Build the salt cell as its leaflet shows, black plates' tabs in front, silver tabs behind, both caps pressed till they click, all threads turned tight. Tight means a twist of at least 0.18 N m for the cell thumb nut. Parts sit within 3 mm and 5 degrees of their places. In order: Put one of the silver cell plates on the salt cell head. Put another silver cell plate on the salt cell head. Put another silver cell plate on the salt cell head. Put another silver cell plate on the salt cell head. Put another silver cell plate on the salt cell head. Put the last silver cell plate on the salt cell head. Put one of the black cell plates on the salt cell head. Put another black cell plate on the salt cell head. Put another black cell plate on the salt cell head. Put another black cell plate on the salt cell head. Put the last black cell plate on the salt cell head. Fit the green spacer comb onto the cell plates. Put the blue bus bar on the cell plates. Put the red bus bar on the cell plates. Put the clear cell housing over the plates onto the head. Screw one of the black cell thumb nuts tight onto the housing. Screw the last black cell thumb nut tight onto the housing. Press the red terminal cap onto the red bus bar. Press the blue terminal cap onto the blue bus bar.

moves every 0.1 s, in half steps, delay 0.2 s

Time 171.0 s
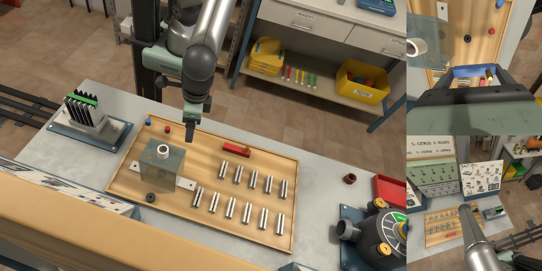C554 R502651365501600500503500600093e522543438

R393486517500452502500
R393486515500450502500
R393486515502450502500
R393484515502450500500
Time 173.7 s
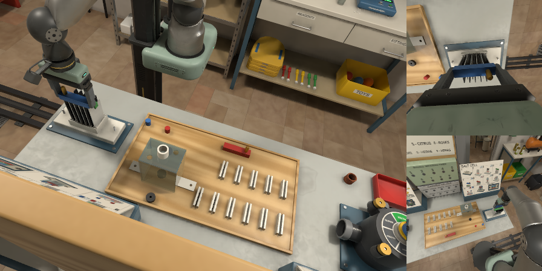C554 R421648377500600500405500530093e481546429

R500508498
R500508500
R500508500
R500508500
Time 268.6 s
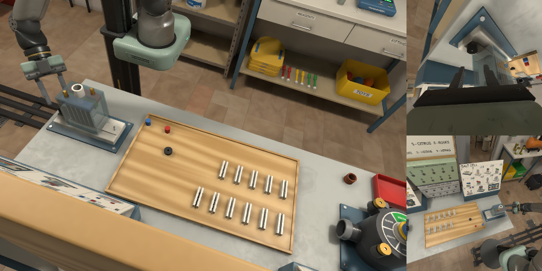C554 R402660387537573442585500553044e436549440

R513398496500480500500
R523408491500462500500
R534436487500442500500
R542466486500428498500
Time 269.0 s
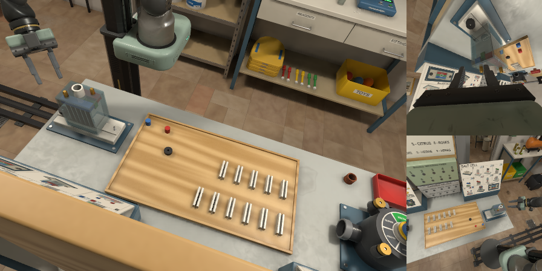C554 R403638387540573444581501559044e444540451

R547488482500424498500
R549498483500422500500
R549504485500422500500
R547510484500424498500
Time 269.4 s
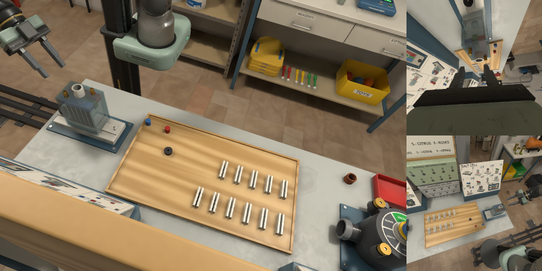C554 R412628384562573471543500590044e443544445

R547514484500424498500
R547514484500424500500
R546512486500424500500
R546512486500424500500
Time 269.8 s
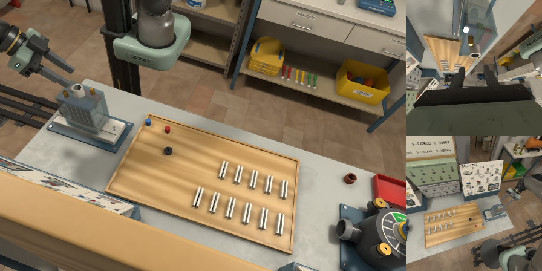C554 R422630381568573511484500599044e442552433

R549512485500424500500
R549512485500424500500
R546512486500424500500
R546512486500424500500
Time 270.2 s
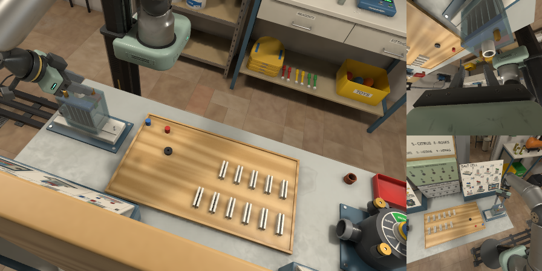C554 R433633377550573546432500573044e447559423

R546512486502424500500
R547512484500426502500
R547512484500424500500e549500495
R546512486500424500500
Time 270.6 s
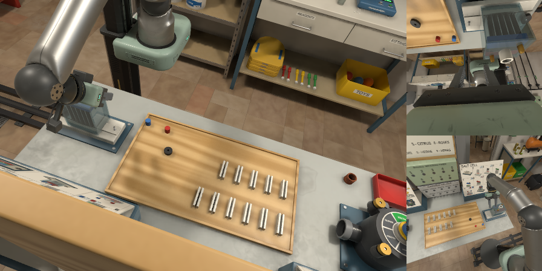C554 R443635374516573567403500522044e458563417

R545512484500424500500
R547512484500424500500
R546512486498424500500
R546512486498424500500
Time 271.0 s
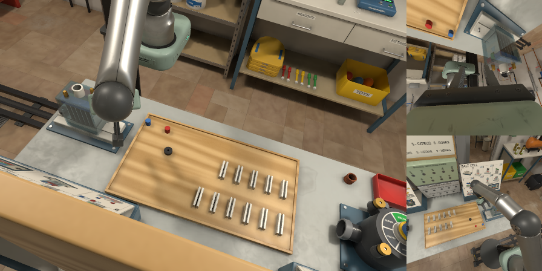C554 R453638371476573564407501465044e469562417

R546510486500424502500
R547510484500426502500
R547512484498424500500
R547512484498424498500
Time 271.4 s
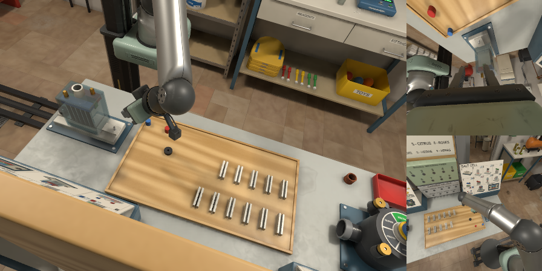C554 R463641367444573540442500418044e480557423

R548514487500424500500e508470542
R546518486500424500500
R545524484500424500500
R547532484500426500500
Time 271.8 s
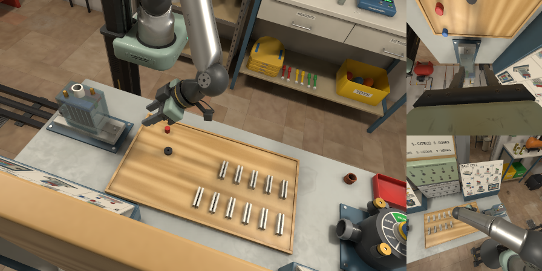C554 R474644364432573502497500400044e484551432

R544548486500430500500
R536560489498440498500
R525568493498458498500
R514568498500476500500e510522471
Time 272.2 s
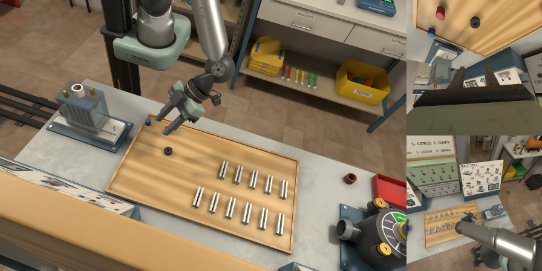C554 R484651360441573465552501415044e486547438

R504560499e510526469
R498546498500498498500
R500526500
R500510500
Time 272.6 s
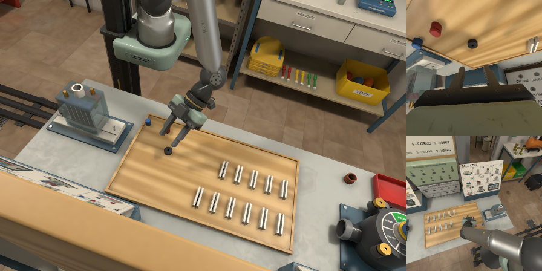C554 R488666360450573453569501428044e488551434

hold
hold
hold
R498510500
R498520500
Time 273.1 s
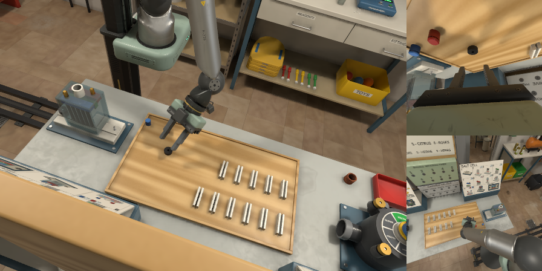C554 R488669359451573453569500428044e489552432

R500528500
R500532500
R500536500
R500534500
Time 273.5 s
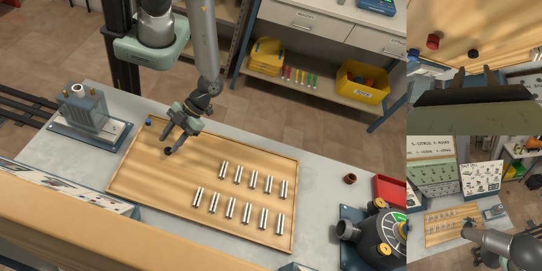C554 R487673359451573453569500428044e490555430

R500528500
R500520500
R500512502
hold
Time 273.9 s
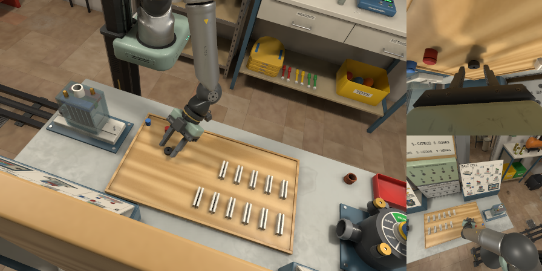C554 R487680359451573453569500428044e493559426

R500500500
hold
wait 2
R500500500500500500460
R500500500500500500460
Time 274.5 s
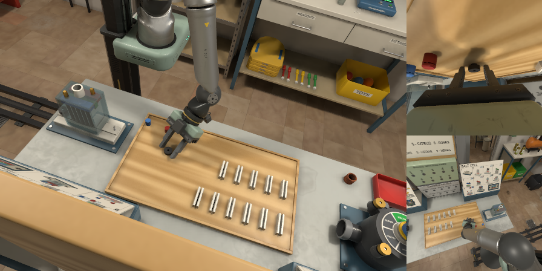C554 R487682359451573453569500428044e494560425

R500500500500500500465
hold
R500494500
R500484500
R489470505
